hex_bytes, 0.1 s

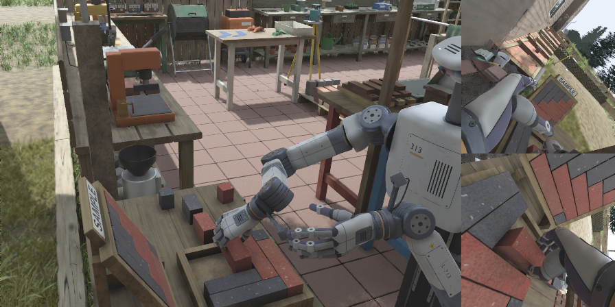R 34 759 931, -8 89 45, -92 11 -37, 44, tips 16 18 124, 21 76 126, 4 77 126, -12 69 121, -27 72 109. L 175 510 700, -84 16 52, 52 -4 85, 96, tips 15 12 123, 21 -106 124, 4 -106 125, -13 -107 122, -28 -104 102. Base. Camera 887, 2 45 89, 100 -4 0

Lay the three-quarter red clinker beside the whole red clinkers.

82480D8458288027F1B38800800800800800800800800800800800800800800800800800800800800800000800800800800800800800800800800800800800800800800800800
